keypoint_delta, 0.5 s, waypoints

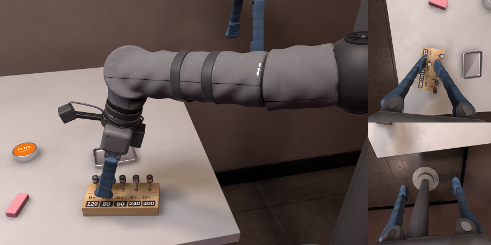R 136 312 778, 0 100 0, -27 0 96, 124. L -153 505 528, -28 96 -2, -1 2 100, 25. Camera 566, 0 56 83, 100 0 0

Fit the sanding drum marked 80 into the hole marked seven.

R500500500 L522407500500500539501498459
